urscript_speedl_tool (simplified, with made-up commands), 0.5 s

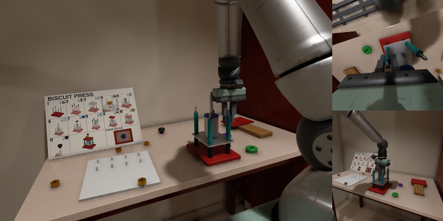R 225 226 707, 0 100 0, -99 0 -14, 16. Base. Camera 387, -1 24 97, 100 6 0

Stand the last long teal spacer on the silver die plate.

speedl(in_tool([0.000, 0.001, 0.007, 0.00, 0.00, -0.02]), a=5)
rq_move(185)
set_base([0.000, 0.000, 0.000])
